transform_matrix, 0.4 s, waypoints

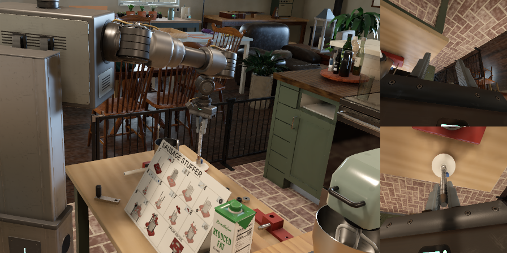R 556 -428 192, 0 0 -100, 43 90 0, 15. L 298 186 175, 43 -25 -87, 50 87 0, 56. Base. Camera -1120 -611 852, 92 13 -36, 16 -98 7
right matrix: -0.904 0.427 0.002 0.556 0.427 0.904 -0.002 -0.428 -0.003 -0.001 -1.000 0.192; gripper: 0.015
left matrix: -0.750 0.500 0.433 0.298 0.431 0.866 -0.253 0.186 -0.501 -0.003 -0.865 0.175; gripper: 0.056
base: 0.000 0.000 0.000

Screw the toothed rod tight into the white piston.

right matrix: -0.904 0.427 0.002 0.556 0.427 0.904 -0.002 -0.428 -0.003 -0.001 -1.000 0.189; gripper: 0.027
